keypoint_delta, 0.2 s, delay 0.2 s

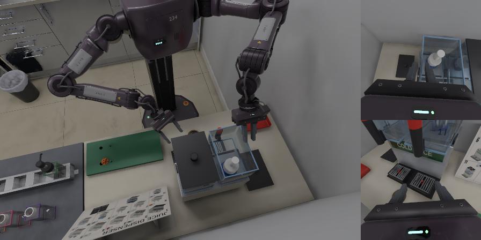R -51 909 394, 57 60 -56, -70 0 -71, 74. L 242 699 291, 14 79 -60, -97 -1 -23, 21. Base. Camera 1068, -2 88 47, 100 2 0

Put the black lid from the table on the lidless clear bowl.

R500500500 L547507525505495495504495496 B500500500
